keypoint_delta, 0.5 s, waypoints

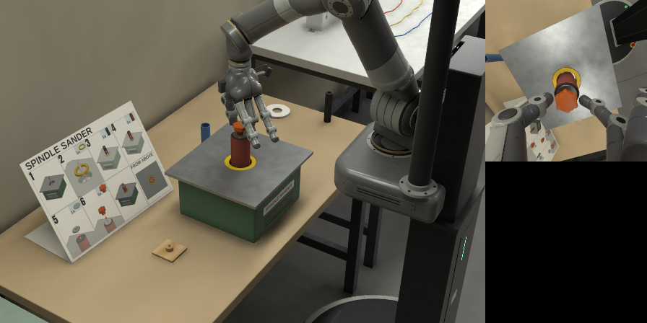R -5 1116 1852, 1 100 1, 54 0 -84, 47, tips 0 -36 176, 30 124 158, 0 35 178, -30 125 156. Base. Camera 2119, 0 56 83, 100 0 0

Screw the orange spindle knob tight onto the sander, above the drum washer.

R501500500475499447522499555t500505500i500502499m500496500r500500501 B500500500
